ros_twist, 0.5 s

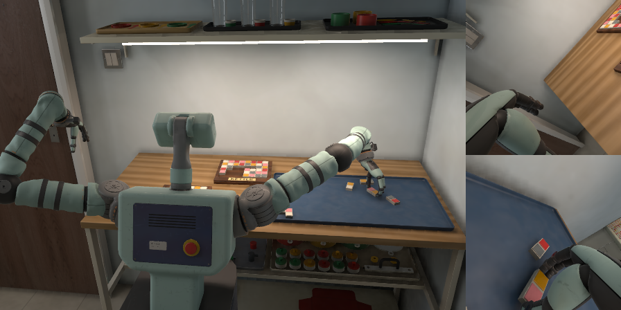R 504 -630 864, 1 0 -100, -86 -52 -1, 45, tips 13 11 104, 17 69 105, 3 69 105. L 334 418 1092, 0 0 -100, -100 0 0, 81, tips 13 10 103, 18 -89 104, 3 -90 105. Base. Camera -912 -331 1643, 90 15 -41, 15 -99 -3

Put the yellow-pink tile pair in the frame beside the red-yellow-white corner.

right_twist: {linear: {x: 0.030, y: 0.100, z: 0.060}, angular: {x: -0.03, y: 0.04, z: 0.21}}
right_gripper: {position: 0.030}
right_thumb: {thumb_x: 0.000, thumb_y: 0.000, thumb_z: 0.000}
right_index: {index_x: 0.000, index_y: 0.000, index_z: 0.000}
right_middle: {middle_x: 0.000, middle_y: 0.000, middle_z: 0.000}
left_twist: {linear: {x: 0.000, y: 0.000, z: 0.000}, angular: {x: 0.00, y: 0.00, z: 0.00}}
left_gripper: {position: 0.081}
left_thumb: {thumb_x: 0.000, thumb_y: 0.000, thumb_z: 0.000}
left_index: {index_x: 0.000, index_y: 0.000, index_z: 0.000}
left_middle: {middle_x: 0.000, middle_y: 0.000, middle_z: 0.000}
cmd_vel: {linear: {x: 0.000, y: 0.000}, angular: {z: 0.000}}
